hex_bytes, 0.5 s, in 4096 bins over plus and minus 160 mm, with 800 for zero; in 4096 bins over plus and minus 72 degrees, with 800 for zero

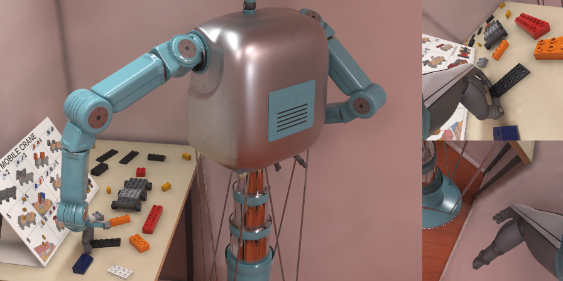R 292 994 1750, 41 91 -4, -78 38 50, 96, tips 15 -12 123, 21 106 124, 4 106 125. L -365 987 1270, 0 100 0, 11 0 -99, 16, tips 16 -24 106, 17 -67 107, 7 -43 70. Base. Camera 982, 0 45 89, 100 1 0

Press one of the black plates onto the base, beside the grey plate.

80080080080080080000080080080080080080080080080080D7FE779800800800FEE80C7ED7F680780E7F98008017CC800800800
